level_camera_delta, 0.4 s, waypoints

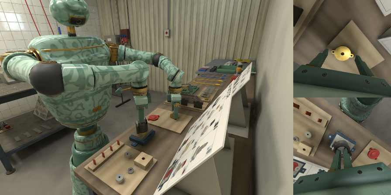R -40 332 566, -1 100 0, -17 -1 98, 9. L 138 395 727, 0 100 0, -5 0 -100, 85. Base. Camera 433, -2 38 93, 100 5 0

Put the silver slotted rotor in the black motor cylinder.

R500508500500500500491 L500500500 B500500500
